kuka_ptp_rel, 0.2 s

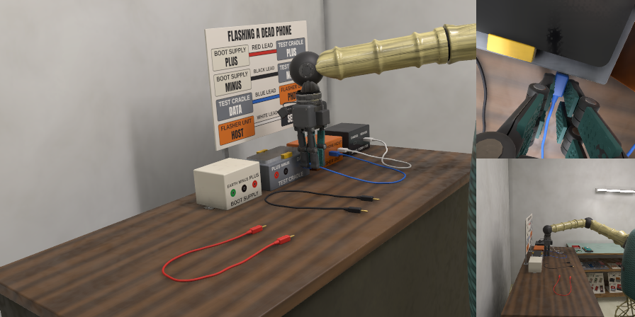R joints 109 52 69 95 -79 -85 33, 788 -337 53, -1 0 -100, 11 -99 0, 14. Torso joints 624. Base. Camera -106 685 400, 74 -63 -24, -67 -74 -8

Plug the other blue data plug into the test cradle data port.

PTP_REL {A1 -0.12, A2 -0.44, A3 -0.08, A4 -0.77, A5 0.14, A6 0.08, A7 -0.37}
GRIP(0.0)
